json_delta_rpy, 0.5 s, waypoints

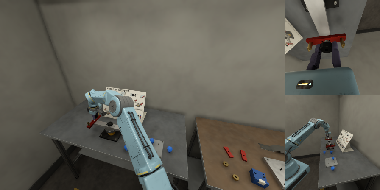R 751 17 173, 12 11 -99, -65 76 1, 28. Base. Camera 11 129 747, 68 -54 -50, -62 -79 0

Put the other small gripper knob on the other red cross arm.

{"arm": {"position": {"x": 36.3, "y": 7.0, "z": -18.9}, "rotation": {"roll": 0.3, "pitch": -0.2, "yaw": 22.4}, "grip": 0.00}}
